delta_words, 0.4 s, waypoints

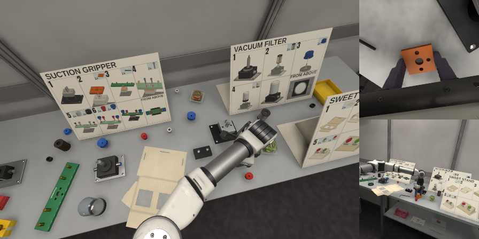R 210 642 183, -1 100 -1, 25 1 97, 54. Base. Camera 655, -3 87 49, 100 4 0

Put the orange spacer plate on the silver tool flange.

R up 14 near 1 tipaway 0 close 10
